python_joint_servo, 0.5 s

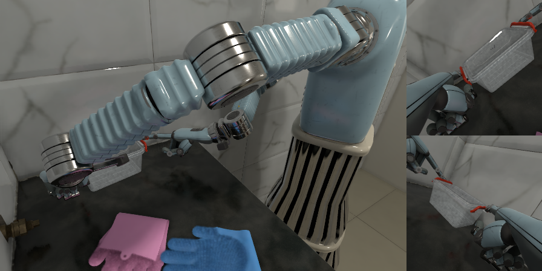R joints 59 -8 -92 78 -6 -76 110, 406 297 27, 12 26 -96, 96 22 18, 0, tips 35 119 86, 25 207 82, 6 62 69, -9 58 64, -22 58 57. L joints 44 87 -83 56 -8 38 94, 464 581 64, -12 5 -99, -94 31 13, 0, tips 35 -120 83, 22 -208 80, 6 -62 69, -9 -57 67, -21 -57 61. Torso joints 480. Camera -16 793 509, 45 -73 -51, -84 -54 3
right.servo_j([1.037, -0.142, -1.603, 1.361, -0.112, -1.328, 1.917])
right.gripper.move(0.000)
right.move_thumb(0.035, 0.119, 0.086)
right.move_index(0.025, 0.207, 0.082)
right.move_middle(0.006, 0.062, 0.069)
right.move_ring(-0.009, 0.058, 0.064)
right.move_little(-0.022, 0.058, 0.057)
left.servo_j([0.762, 1.521, -1.456, 0.975, -0.140, 0.668, 1.642])
left.gripper.move(0.000)
left.move_thumb(0.035, -0.120, 0.083)
left.move_index(0.022, -0.208, 0.080)
left.move_middle(0.006, -0.062, 0.069)
left.move_ring(-0.009, -0.057, 0.067)
left.move_little(-0.021, -0.057, 0.061)
torso.move(0.480)

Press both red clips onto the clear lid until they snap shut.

right.servo_j([1.036, -0.160, -1.610, 1.324, -0.088, -1.279, 1.885])
right.move_index(0.032, 0.201, 0.092)
right.move_middle(0.006, 0.063, 0.068)
right.move_little(-0.021, 0.058, 0.058)
left.servo_j([0.750, 1.532, -1.448, 1.039, -0.145, 0.650, 1.608])
left.move_index(0.027, -0.210, 0.076)
left.move_middle(0.006, -0.063, 0.069)
left.move_ring(-0.009, -0.058, 0.067)
left.move_little(-0.020, -0.056, 0.061)
